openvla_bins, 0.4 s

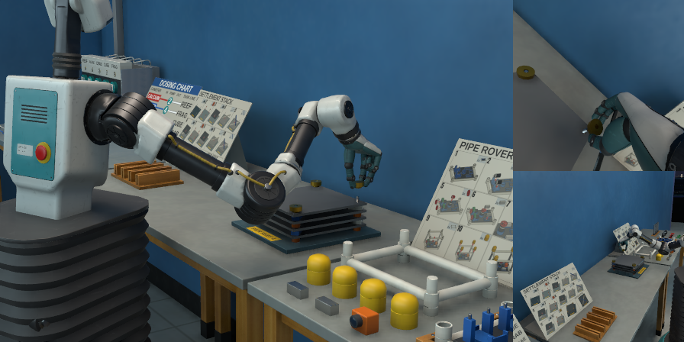R 263 28 1998, 0 98 22, 76 -14 63, 24, tips 15 25 124, 24 64 126, 6 64 125, -10 42 56, -22 42 51. Base. Camera 615, 0 -98 -22

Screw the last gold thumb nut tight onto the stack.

128 138 131 128 128 128 24 128 128 128 128 128 128 128 128 128 128 128 128 128 128 128 128 128 128
